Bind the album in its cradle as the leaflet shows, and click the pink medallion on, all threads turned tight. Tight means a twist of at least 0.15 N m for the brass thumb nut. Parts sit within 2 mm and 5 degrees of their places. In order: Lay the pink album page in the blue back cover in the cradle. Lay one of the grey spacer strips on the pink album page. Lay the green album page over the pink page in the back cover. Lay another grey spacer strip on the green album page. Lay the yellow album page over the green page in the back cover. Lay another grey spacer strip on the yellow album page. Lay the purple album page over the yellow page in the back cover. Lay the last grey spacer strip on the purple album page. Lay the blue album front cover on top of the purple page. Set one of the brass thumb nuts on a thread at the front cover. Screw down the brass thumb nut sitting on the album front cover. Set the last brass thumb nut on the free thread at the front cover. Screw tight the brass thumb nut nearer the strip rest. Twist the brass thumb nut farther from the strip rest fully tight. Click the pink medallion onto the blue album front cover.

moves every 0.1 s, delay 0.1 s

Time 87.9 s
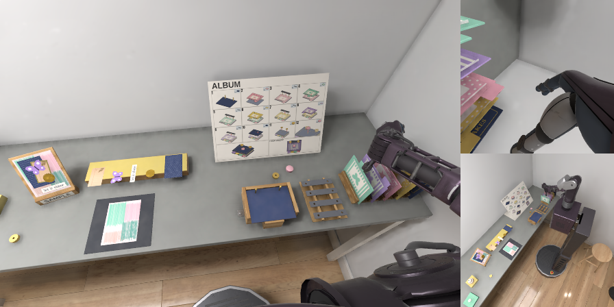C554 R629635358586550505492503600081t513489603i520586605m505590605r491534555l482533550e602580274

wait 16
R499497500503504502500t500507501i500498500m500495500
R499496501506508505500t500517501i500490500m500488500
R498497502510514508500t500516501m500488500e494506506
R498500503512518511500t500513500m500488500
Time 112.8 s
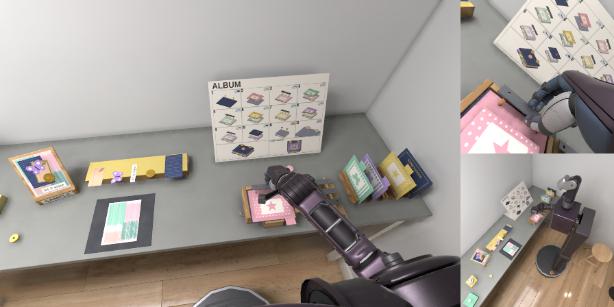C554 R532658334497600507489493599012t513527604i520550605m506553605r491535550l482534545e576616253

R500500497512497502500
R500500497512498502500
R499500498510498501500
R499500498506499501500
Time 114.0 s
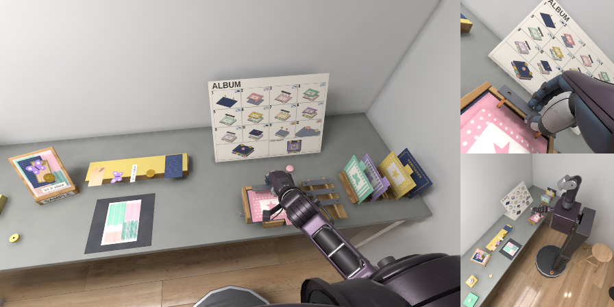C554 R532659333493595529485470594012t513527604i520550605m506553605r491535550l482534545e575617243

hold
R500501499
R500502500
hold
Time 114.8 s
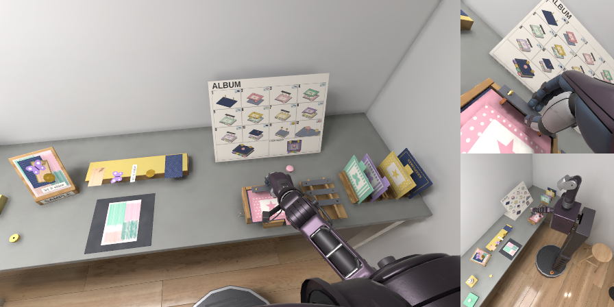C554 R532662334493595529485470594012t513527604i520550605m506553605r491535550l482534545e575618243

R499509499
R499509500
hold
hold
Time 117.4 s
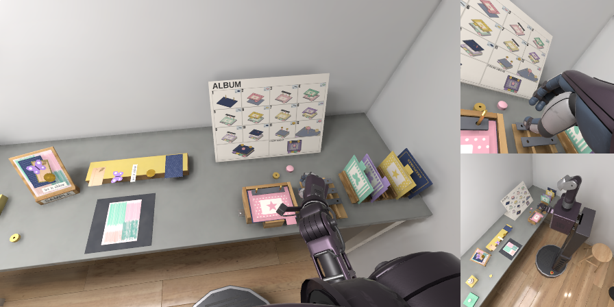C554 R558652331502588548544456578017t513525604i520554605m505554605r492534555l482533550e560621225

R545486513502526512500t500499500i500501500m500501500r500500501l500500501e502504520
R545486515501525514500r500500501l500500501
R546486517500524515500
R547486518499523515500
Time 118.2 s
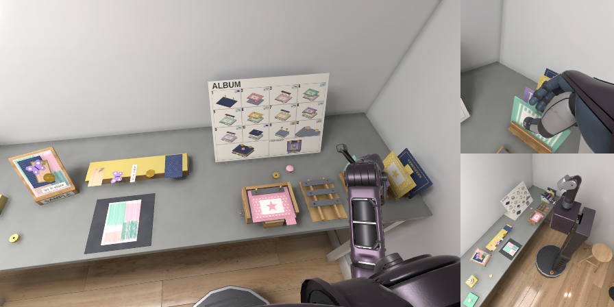C554 R597642344499588548596487526018t513524604i520555605m505555605r492534555l482533550e563623248

R523502509500511507500
R509506503500506503500
R502503500
hold
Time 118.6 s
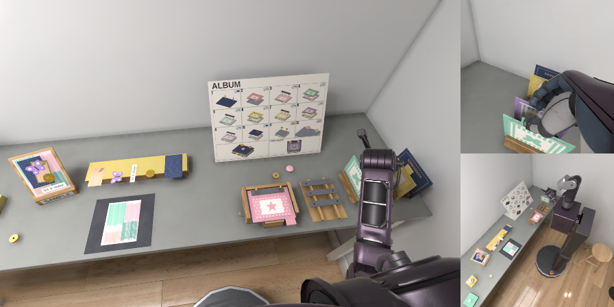C554 R606643347497587548599497511018t513524604i520555605m505555605r492534555l482533550e564621259

R499500500
hold
R499503500
R499510499
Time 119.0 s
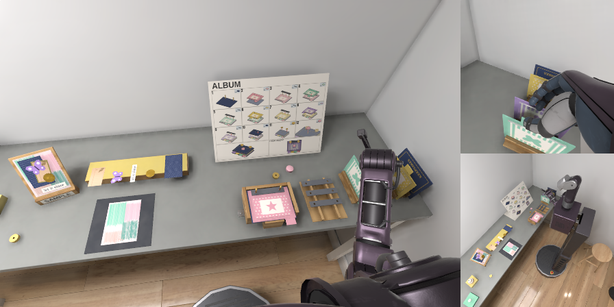C554 R606643347497587549599497511018t513524604i520555605m505555605r492534555l482533550e564621259

R499515499
R499516499
R499512499t500504500i500496500m500496500
R499507499
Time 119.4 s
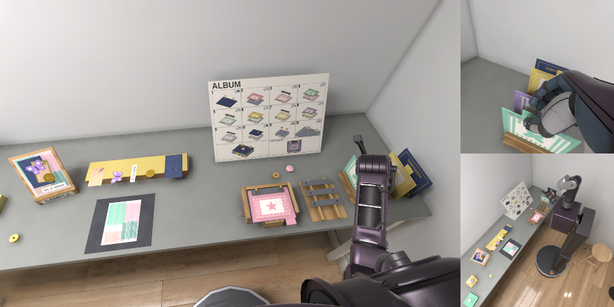C554 R606649347497587548599497511018t513524604i520555605m505555605r492534555l482533550e563622258

Ri500495500m500496500
Rt500503500i500495500m500496500
Rt500503500i500495500m500496500
R499500500i500495500m500496500
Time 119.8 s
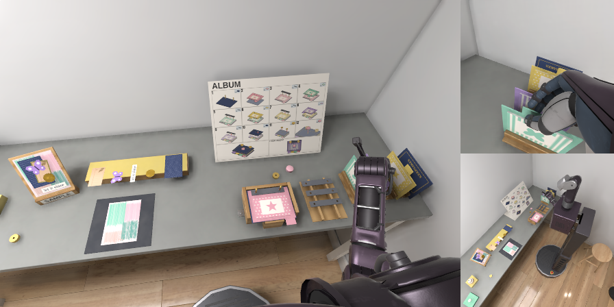C554 R606650347497587549599497511008t513529604i520549605m505550605r492534555l482533550e563622258

Rt500503500i500495500m500496500
Rt499503500i500495500m500496500
Rt499503500m500495500
Rt500501500i500498499m500498500
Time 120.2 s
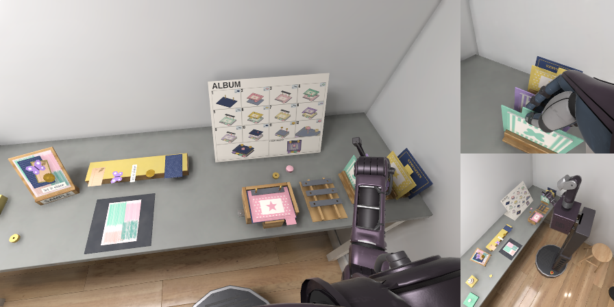C554 R606650347497587549599497511001t513531604i520544606m505545605r492534555l482533550e563622258

Rt502515494i498492496m500494496r500500499l500500499
R499496500t504529484i496485492m499488491r500500497l500500498
R499488500t506538475i494480489m498483488l501500498
R498481499m498484489l501500498
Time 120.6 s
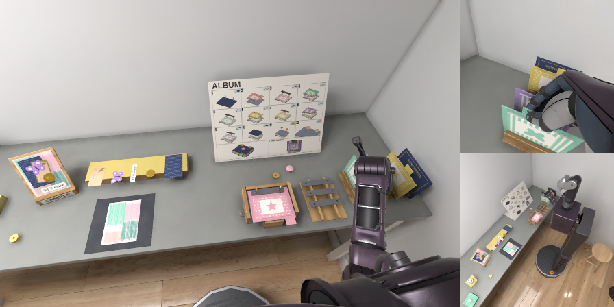C554 R606649347497587548599497511000t513534603i519543605m505543604r492534554l482533549e563622258

R498478499500499500500i495479488m499483489r500500498l501501498e508497501
R495476495503496502500r500500498e510497492
R490474488507490504500r500500498l500500498
R486477481512484505500
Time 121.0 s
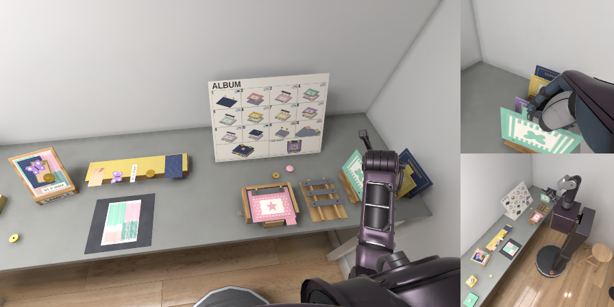C554 R605640345494586551599498515000t513535603i520542605m505543604r492534551l482534547e565621257

R483483477515480506500r500500498l500500498
R482489476516478507500
R482492476517478507500
R483495479516479509500r500501498l500501498
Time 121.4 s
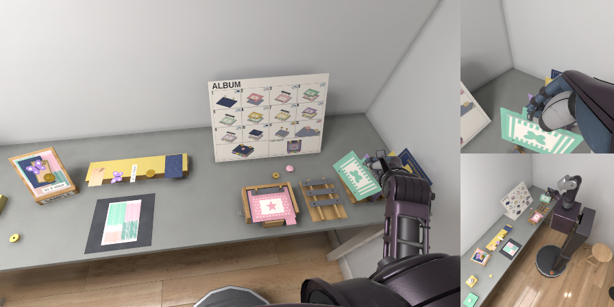C554 R597633337471573562591500542000t513535603i519542605m505543604r492534549l482534545e569620239

R484496483515481511500
R486497488513485514500
R488499493510488516500
R490500499508491517500
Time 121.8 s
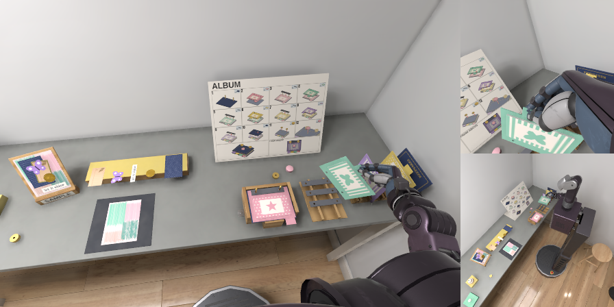C554 R590631331445552565577503564000t513535603i519542605m505543604r492535548l482534543e578611223

R491500502506494518500r500501499l500501500
R492500505505497520500
R491500508504498523500
R490500511504499526500
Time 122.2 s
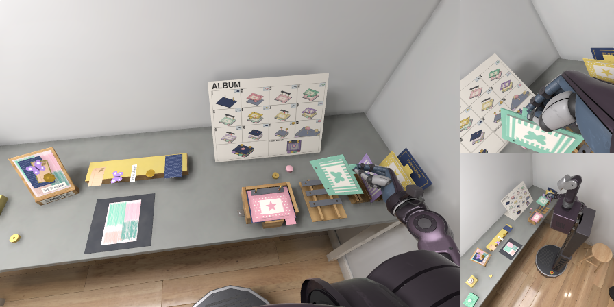C554 R587631332429529564569517570000t513535603i519542605m505543604r492536547l482535543e586605222

R491500514503500527500
R492501516501501528500
R493501517500502527500
R493502518499503527500
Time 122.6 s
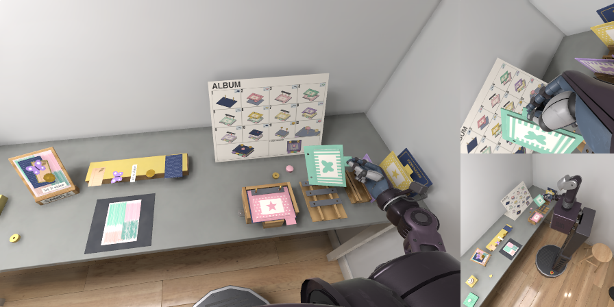C554 R584630337424498564559539571000t513535603i519542605m505543604r492536547l482535543e580612229

R493502519498503528500
R494501519497504527500
R494501520496504527500
R494502519496504527500e498503516
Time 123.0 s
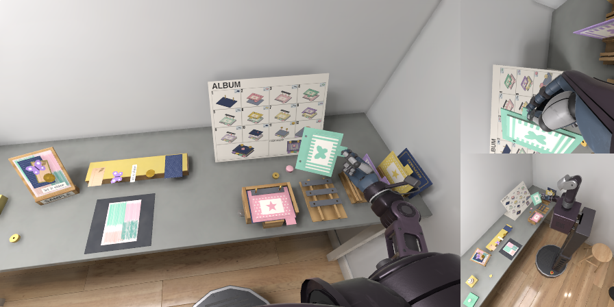C554 R582630345433471568542561567000t513535603i519542605m505543604r492536547l482535543e576616237

R493502518495504527500e498503515
R492502516494504526500e497502512
R491502515494505526500e497502509
R489503512494506526500
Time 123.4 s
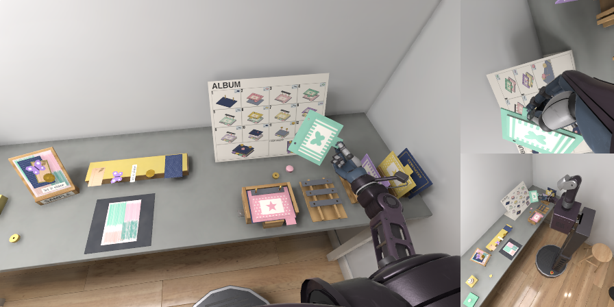C554 R580630353453453574518578560000t513535603i519542605m505543604r492536547l482535543e575618243

R487504508493507526500
R485505504491507525500
R482506499490509524500
R479508491489511521500
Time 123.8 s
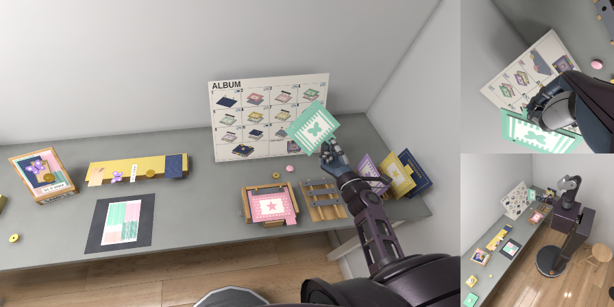C554 R576632356480449583493586551000t513535603i519542605m505543604r492536547l482535543e574618244

R474510481487513519500
R471513470485514513500e523483485
R469516461484514507500e516487484
R469517455483512502500e506493482
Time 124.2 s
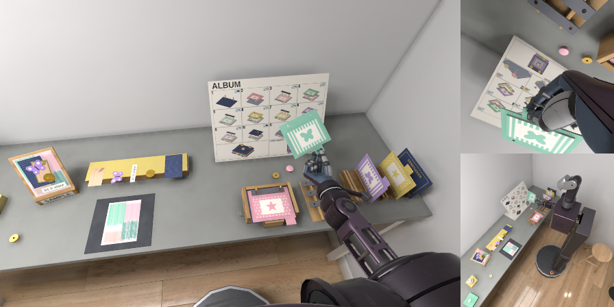C554 R564638345510467594480592535000t513535603i519542605m505543604r492536547l482535543e583612236

R470516452484511497500e497498480
R472515452484510494500e489503479
R472515452484509493500
R472515453484508493500
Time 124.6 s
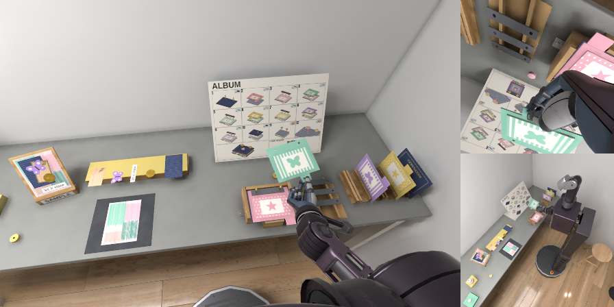C554 R554645328521486597488598517000t513535603i519542605m505543604r492536547l482535543e581612230

R473515454485508492500
R473516455485509492500
R474516458486508493500e460510474
R478515468488507495500e464507480
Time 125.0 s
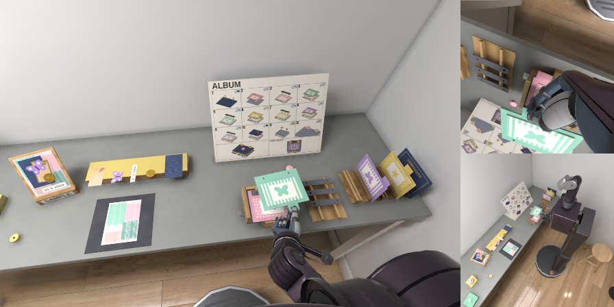C554 R543652308532505595498600496000t513535603i519542605m505543604r492536547l482535543e569616220

R485513483492504497500
R492509496497502498500
R498505500499501499500i494478488m499484490r499501500
R499502501
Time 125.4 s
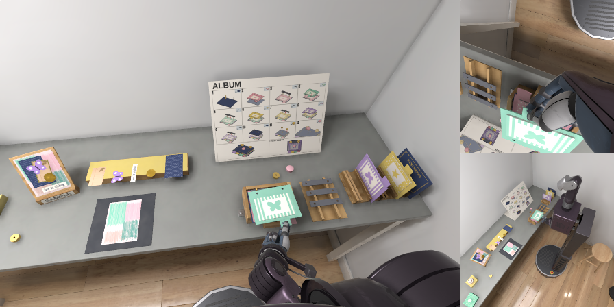C554 R538657302538512592502599486000t513535603i519542605m505543604r492536547l482535543e559618215

hold
hold
hold
hold
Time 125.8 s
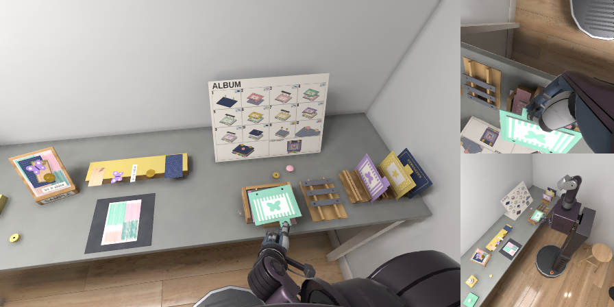C554 R538657302538512592502599486000t512535603i520542605m505543604r491536547l481535543e558618215

hold
R499500501
R499500501
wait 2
R499501505499502505500
R498501510499503510500
R498503513499503510500
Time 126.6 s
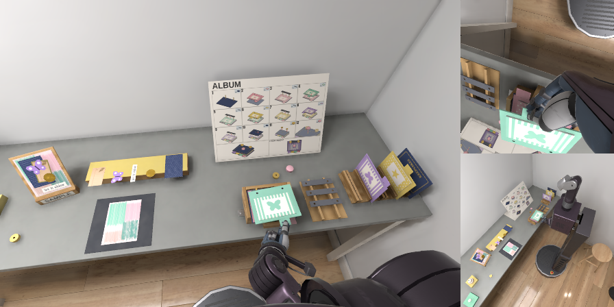C554 R538657303539515591497599485000t512535603i520542605m505543604r491536547l481535543e558618216

R498504512499502507500
R498503508
R498501503500501501500
hold
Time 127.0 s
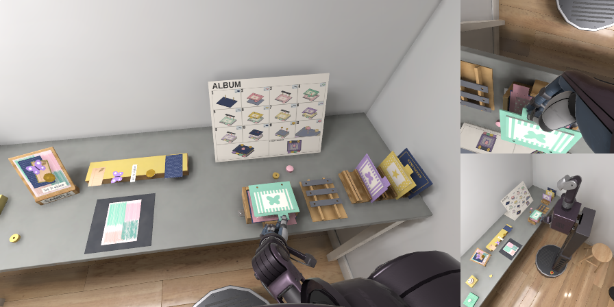C554 R538659307540519590488598484000t512535603i520542605m505543604r491536547l481535543e558620219

hold
hold
hold
R499502500t507534477i494478487m499483489
R498505500
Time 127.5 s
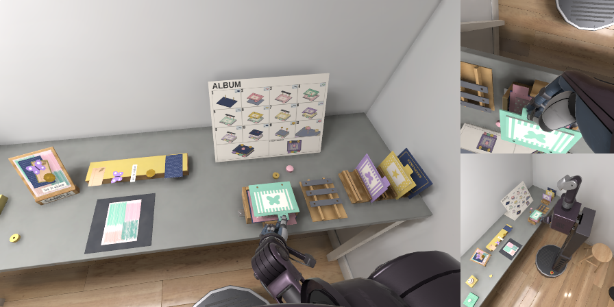C554 R538659307540519590488598485000t512535603i520542605m505543604r491536547l481535543e558620219

R498506500
R498506500
hold
R498502500
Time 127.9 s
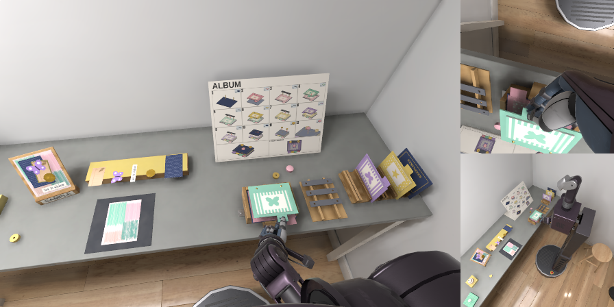C554 R538661306540519590488598485000t512534603i519542605m505543604r491536547l481535543e557620219

R499502500
R500502500
R501502500
R500502501
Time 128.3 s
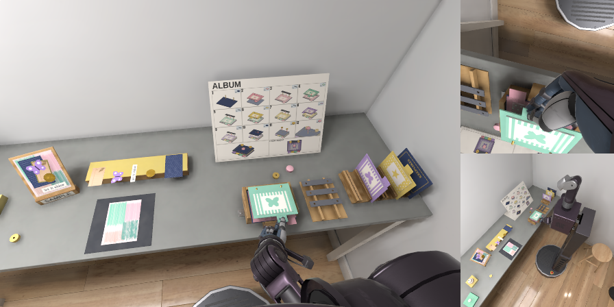C554 R538662306540519590488598485000t512534603i519542605m505543604r491536547l481535543e557620219

R499502501
R498501501
R498501501
R499501500
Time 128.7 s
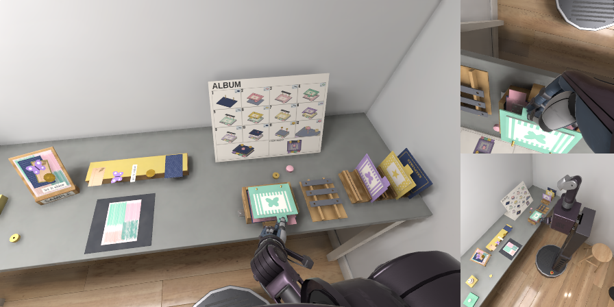C554 R538663307540519590488598485000t512534603i519542605m505543604r491536547l481535543e557620219

R499501500
hold
hold
R499504500
R499508500
